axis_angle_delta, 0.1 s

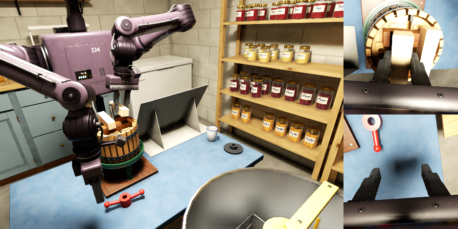R 549 -151 152, 0 0 -100, 98 -20 -1, 64. L 349 29 296, 0 -21 -98, 1 -98 21, 27. Base. Camera 1048 -224 584, -75 52 -41, 59 81 -5

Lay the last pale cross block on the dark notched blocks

right position: 0.0 0.0 0.0
left position: 0.0 -0.1 -0.8; gripper: 0.0
base: 0.0 0.0 0.0
